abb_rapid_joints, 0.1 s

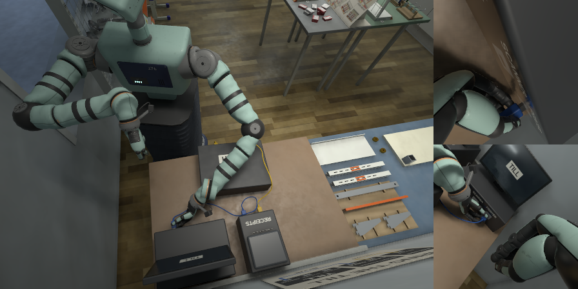R joints 91 33 -66 123 93 -115 123, 397 43 243, 0 0 -100, 94 34 0, 0, tips 8 35 103, 19 38 104, 3 43 106. L joints 51 53 -66 83 -90 18 -39, 602 158 46, 62 -78 2, -6 -2 100, 6, tips 12 -31 104, 18 -50 105, 2 -49 105. Torso joints 244. Base. Camera 721 319 926, -49 -2 -87, -8 100 2
T_ROB_R: MoveAbsJ [91.0,32.6,-65.8,122.5,92.6,-114.7,123.1], vmax, fine, tool0;
T_ROB_R: g_MoveTo 0.0;
T_ROB_R: Set_thumb [8.2,34.6,102.8];
T_ROB_R: Set_index [18.5,38.2,104.2];
T_ROB_R: Set_middle [3.4,42.5,105.9];
T_ROB_L: MoveAbsJ [51.1,53.3,-66.5,82.6,-89.8,17.7,-39.2], vmax, fine, tool0;
T_ROB_L: g_MoveTo 6.4;
T_ROB_L: Set_thumb [11.6,-30.8,104.2];
T_ROB_L: Set_index [17.9,-50.1,104.5];
T_ROB_L: Set_middle [2.3,-49.4,104.6];
Set_torso [243.7];
Set_base [0.0,0.0,0.0];

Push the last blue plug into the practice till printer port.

T_ROB_R: MoveAbsJ [91.0,32.5,-65.8,122.4,92.6,-114.7,123.0], vmax, fine, tool0;
T_ROB_R: Set_thumb [8.2,36.1,102.3];
T_ROB_R: Set_index [17.7,38.6,104.3];
T_ROB_R: Set_middle [3.5,40.0,105.1];
T_ROB_L: MoveAbsJ [51.3,53.1,-66.5,82.1,-90.1,17.3,-37.7], vmax, fine, tool0;
T_ROB_L: g_MoveTo 0.0;
T_ROB_L: Set_thumb [16.7,-59.8,90.2];
T_ROB_L: Set_index [16.9,-32.1,96.5];
T_ROB_L: Set_middle [3.6,-38.3,99.4];
Set_base [0.1,0.2,0.0];
